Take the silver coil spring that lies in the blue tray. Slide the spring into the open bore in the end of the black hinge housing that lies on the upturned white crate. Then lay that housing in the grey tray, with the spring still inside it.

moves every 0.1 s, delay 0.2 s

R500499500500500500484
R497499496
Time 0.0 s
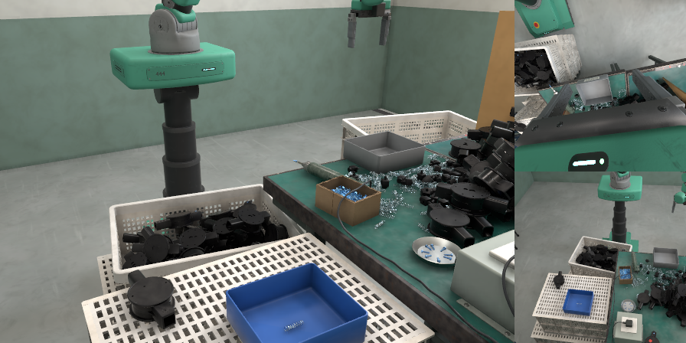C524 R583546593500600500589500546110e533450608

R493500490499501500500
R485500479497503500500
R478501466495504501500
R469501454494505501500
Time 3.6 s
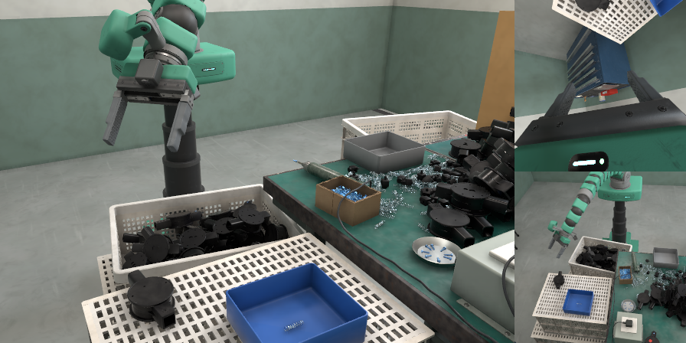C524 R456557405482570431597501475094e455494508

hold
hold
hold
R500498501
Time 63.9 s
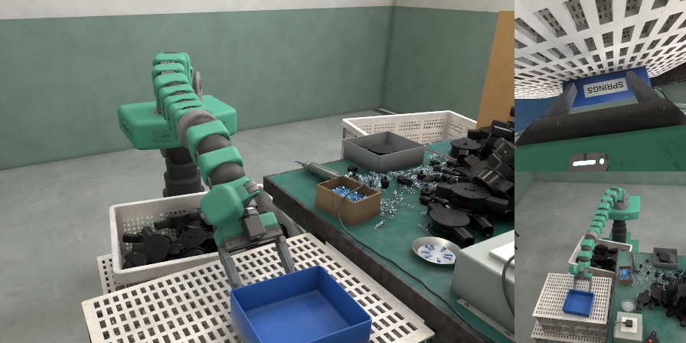C524 R506623404536565432588500547091e461578505

R491485518
R487476522
R488471524
R489470521501499500500
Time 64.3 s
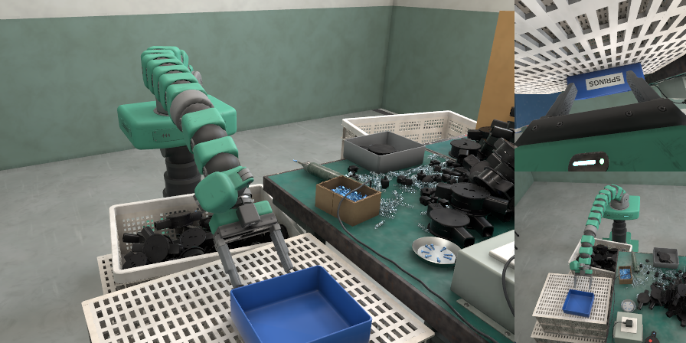C524 R503618410536563431589500546091e456562507

R492475518
R494481513
R496488509
R499493504
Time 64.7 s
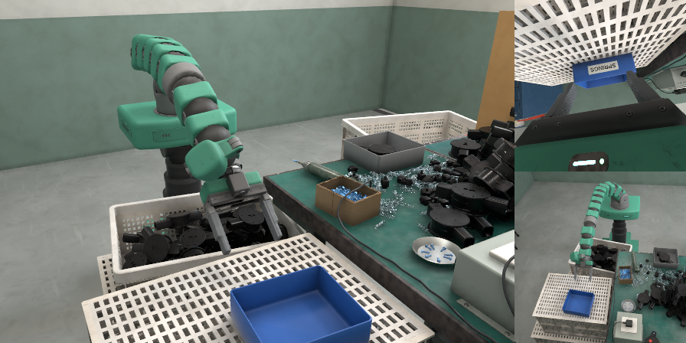C524 R498607418536564432588501547091e451547515

hold
hold
hold
hold
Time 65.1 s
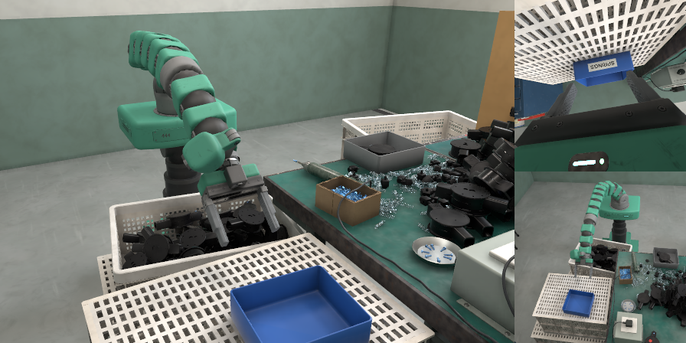C524 R497605419536564432588500547091e450545516

hold
hold
hold
hold
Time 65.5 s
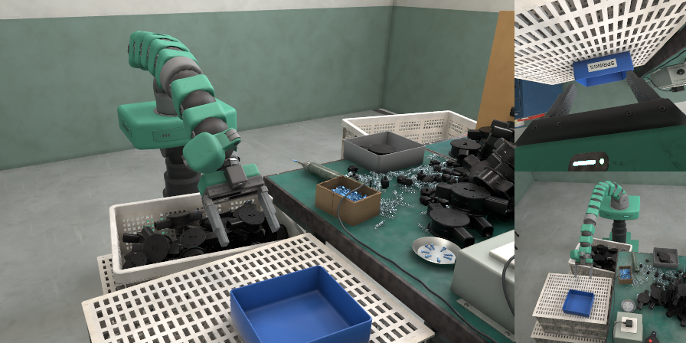C524 R497605419536564432588500547091e450545516

hold
hold
hold
hold
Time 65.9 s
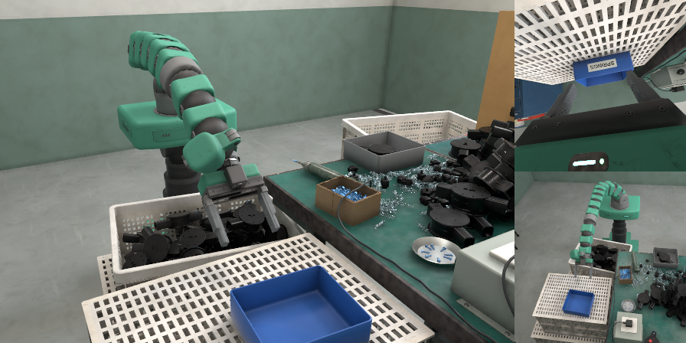C524 R497605419536564432588500547091e450545516

done
